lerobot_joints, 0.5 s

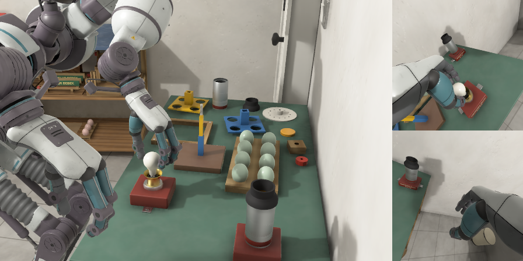R joints 117 106 -63 115 -98 74 -150, 533 -661 235, 0 0 -100, 94 -35 0, 56, tips 21 20 153, 30 96 155, 6 96 155. L joints 162 -1 -112 116 73 -57 103, 544 -280 123, 0 -1 -100, -92 40 0, 50, tips 21 -22 153, 30 -93 155, 5 -93 154. Torso joints 292. Camera 812 -1173 660, -15 88 -45, 98 18 1
{"right_j1.pos": 116.7, "right_j2.pos": 106.3, "right_j3.pos": -62.9, "right_j4.pos": 114.6, "right_j5.pos": -98.4, "right_j6.pos": 73.8, "right_j7.pos": -149.6, "right_grip.pos": 47, "right_thumb_x.pos": 21.3, "right_thumb_y.pos": 19.9, "right_thumb_z.pos": 153.4, "right_index_x.pos": 29.7, "right_index_y.pos": 95.9, "right_index_z.pos": 154.7, "right_middle_x.pos": 5.7, "right_middle_y.pos": 96.2, "right_middle_z.pos": 155.0, "left_j1.pos": 161.7, "left_j2.pos": -1.3, "left_j3.pos": -112.2, "left_j4.pos": 115.6, "left_j5.pos": 73.3, "left_j6.pos": -56.9, "left_j7.pos": 103.2, "left_grip.pos": 42, "left_thumb_x.pos": 21.4, "left_thumb_y.pos": -22.5, "left_thumb_z.pos": 153.2, "left_index_x.pos": 29.7, "left_index_y.pos": -93.3, "left_index_z.pos": 154.9, "left_middle_x.pos": 5.5, "left_middle_y.pos": -92.8, "left_middle_z.pos": 154.4, "t1.pos": 292.0}

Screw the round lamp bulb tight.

{"right_j1.pos": 116.8, "right_j2.pos": 106.5, "right_j3.pos": -63.0, "right_j4.pos": 114.7, "right_j5.pos": -98.3, "right_j6.pos": 73.6, "right_j7.pos": -149.6, "right_grip.pos": 47, "right_thumb_x.pos": 21.3, "right_thumb_y.pos": 20.0, "right_thumb_z.pos": 153.4, "right_index_x.pos": 29.7, "right_index_y.pos": 96.0, "right_index_z.pos": 154.7, "right_middle_x.pos": 5.7, "right_middle_y.pos": 96.6, "right_middle_z.pos": 154.9, "left_j1.pos": 145.9, "left_j2.pos": -10.1, "left_j3.pos": -99.1, "left_j4.pos": 102.0, "left_j5.pos": 85.1, "left_j6.pos": -103.5, "left_j7.pos": 142.5, "left_grip.pos": 34, "left_thumb_x.pos": 21.4, "left_thumb_y.pos": -27.4, "left_thumb_z.pos": 153.2, "left_index_x.pos": 29.7, "left_index_y.pos": -86.9, "left_index_z.pos": 154.9, "left_middle_x.pos": 5.5, "left_middle_y.pos": -87.9, "left_middle_z.pos": 154.4, "t1.pos": 292.2}
